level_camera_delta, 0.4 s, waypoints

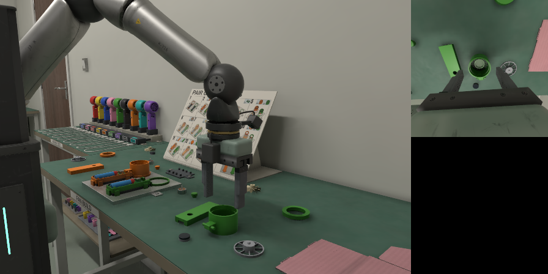R 34 233 622, 0 100 0, 68 0 -73, 76. Base. Camera 304, 0 18 98, 100 1 0

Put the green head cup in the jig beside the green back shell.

R500536500500496500500 B500500500
